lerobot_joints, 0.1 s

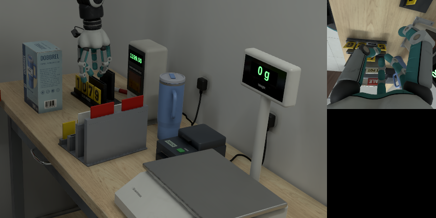R joints -11 27 107 -6 42 56, 582 86 201, 7 -6 -100, 76 -65 9, 17, tips 0 -16 147, 67 -22 147, 9 13 147, -10 14 146, -67 -22 147. Torso joints 846. Camera -186 -1474 791, 52 77 -38, 84 -53 6
{"j1.pos": -11.2, "j2.pos": 27.3, "j3.pos": 107.4, "j4.pos": -6.0, "j5.pos": 42.0, "j6.pos": 56.1, "grip.pos": 11, "thumb_x.pos": 0.0, "thumb_y.pos": -16.4, "thumb_z.pos": 146.8, "index_x.pos": 66.9, "index_y.pos": -21.9, "index_z.pos": 147.0, "middle_x.pos": 9.2, "middle_y.pos": 12.7, "middle_z.pos": 146.9, "ring_x.pos": -9.9, "ring_y.pos": 13.8, "ring_z.pos": 146.1, "little_x.pos": -66.9, "little_y.pos": -21.9, "little_z.pos": 147.0, "t1.pos": 846.2}

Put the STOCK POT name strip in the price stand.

{"j1.pos": -7.4, "j2.pos": 22.7, "j3.pos": 113.3, "j4.pos": -9.2, "j5.pos": 41.3, "j6.pos": 69.8, "grip.pos": 10, "thumb_x.pos": 0.0, "thumb_y.pos": -16.4, "thumb_z.pos": 146.8, "index_x.pos": 67.0, "index_y.pos": -21.3, "index_z.pos": 147.1, "middle_x.pos": 9.1, "middle_y.pos": 12.6, "middle_z.pos": 146.9, "ring_x.pos": -9.9, "ring_y.pos": 13.6, "ring_z.pos": 146.1, "little_x.pos": -67.0, "little_y.pos": -21.3, "little_z.pos": 147.1, "t1.pos": 846.2}
